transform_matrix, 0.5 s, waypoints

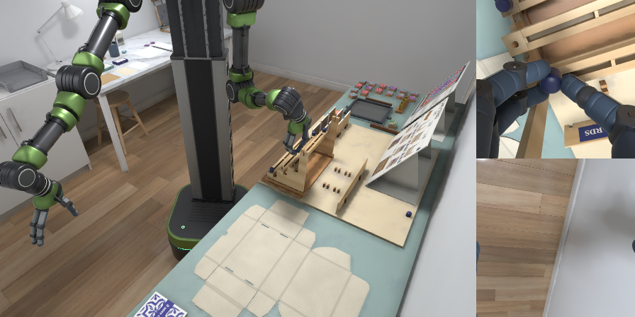R 691 -326 137, 19 -3 -98, 96 -22 19, 126, tips 0 -75 146, 12 74 147, -12 74 147. L 291 435 184, 2 -3 -100, -57 82 -4, 7, tips 0 12 145, 12 -13 146, -12 -12 146. Base. Camera 1291 338 914, -78 -10 -61, -11 99 -3
right matrix: 0.224 0.957 0.186 0.691 0.975 -0.222 -0.034 -0.326 0.009 0.189 -0.982 0.137; gripper: 0.126; thumb: 0.000 -0.075 0.146; index: 0.012 0.074 0.147; middle: -0.012 0.074 0.147
left matrix: -0.820 -0.571 0.025 0.291 -0.572 0.820 -0.031 0.435 -0.003 -0.040 -0.999 0.184; gripper: 0.007; thumb: 0.000 0.012 0.145; index: 0.012 -0.013 0.146; middle: -0.012 -0.012 0.146
base: 0.000 0.000 0.000

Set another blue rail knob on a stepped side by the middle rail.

right matrix: 0.224 0.957 0.185 0.691 0.975 -0.222 -0.033 -0.326 0.010 0.188 -0.982 0.137
left matrix: -0.862 -0.506 0.030 0.313 -0.507 0.860 -0.052 0.388 0.001 -0.060 -0.998 0.144; gripper: 0.000; thumb: 0.000 0.003 0.141; index: 0.012 -0.004 0.143; middle: -0.012 -0.006 0.143
